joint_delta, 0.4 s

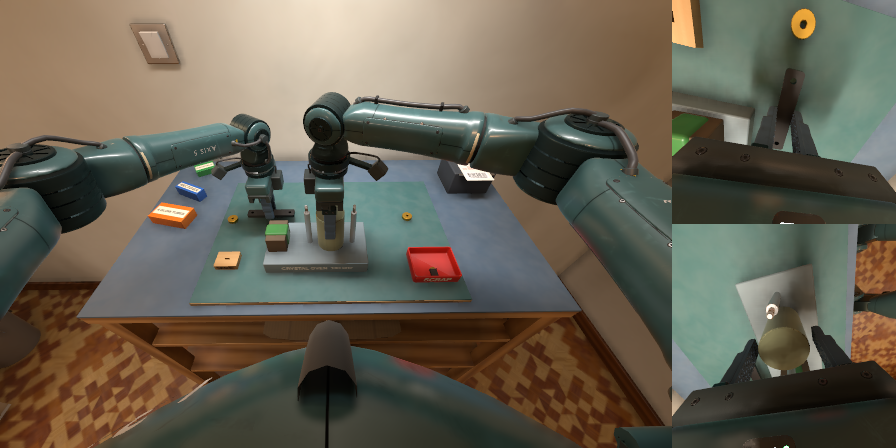R joints 89 12 -91 81 89 -89 -20, 484 1 121, 0 1 -100, -100 1 0, 74. L joints 85 21 -98 59 -89 79 128, 589 155 49, 0 0 -100, 100 -1 0, 21. Torso joints 418. Base. Head -1 46. Camera 110 -2 496, 69 -2 -72, -2 -100 0

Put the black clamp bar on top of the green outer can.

R509501508502507489501501 L500500500501500500500480 B500500500
